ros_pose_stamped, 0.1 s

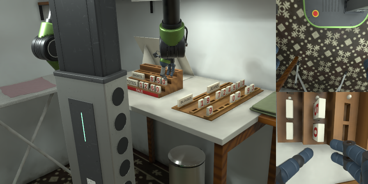R 503 53 972, 34 16 -92, 94 -5 34, 26, tips 0 -22 146, 12 20 146, -12 21 147. L 92 221 773, 2 -1 -100, -100 9 -3, 126, tips 0 75 145, 12 -74 147, -12 -74 147. Base. Camera -772 -704 1398, 75 57 -33, 59 -81 -7
right_pose: {position: {x: 0.5025, y: 0.0532, z: 0.9719}, orientation: {x: 0.702, y: 0.686, z: 0.184, w: 0.062}}
right_gripper: {position: 0.0258}
right_thumb: {thumb_x: 0.0000, thumb_y: -0.0223, thumb_z: 0.1455}
right_index: {index_x: 0.0115, index_y: 0.0204, index_z: 0.1464}
right_middle: {middle_x: -0.0115, middle_y: 0.0209, middle_z: 0.1466}
left_pose: {position: {x: 0.0916, y: 0.2215, z: 0.7728}, orientation: {x: -0.673, y: 0.739, z: -0.011, w: 0.007}}
left_gripper: {position: 0.1261}
left_thumb: {thumb_x: 0.0000, thumb_y: 0.0752, thumb_z: 0.1454}
left_index: {index_x: 0.0115, index_y: -0.0741, index_z: 0.1465}
left_middle: {middle_x: -0.0115, middle_y: -0.0741, middle_z: 0.1465}
base: {forward: 0.0000, left: 0.0000, turn_left: 0.000}

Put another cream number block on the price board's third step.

right_pose: {position: {x: 0.4925, y: 0.0128, z: 0.9726}, orientation: {x: 0.621, y: 0.752, z: 0.206, w: 0.078}}
right_gripper: {position: 0.0261}
right_thumb: {thumb_x: 0.0000, thumb_y: -0.0227, thumb_z: 0.1455}
right_index: {index_x: 0.0115, index_y: 0.0205, index_z: 0.1463}
right_middle: {middle_x: -0.0115, middle_y: 0.0210, middle_z: 0.1466}
left_pose: {position: {x: 0.0917, y: 0.2213, z: 0.7729}, orientation: {x: -0.673, y: 0.739, z: -0.010, w: 0.007}}
